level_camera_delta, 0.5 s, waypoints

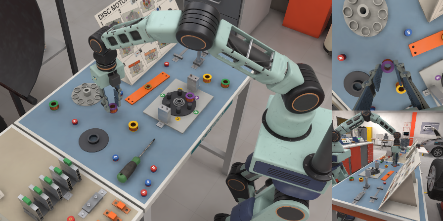R -182 978 907, 0 100 0, 78 0 63, 33. Base. Camera 1039, 1 75 67, 100 -1 0

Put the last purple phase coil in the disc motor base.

R590466549499503499492
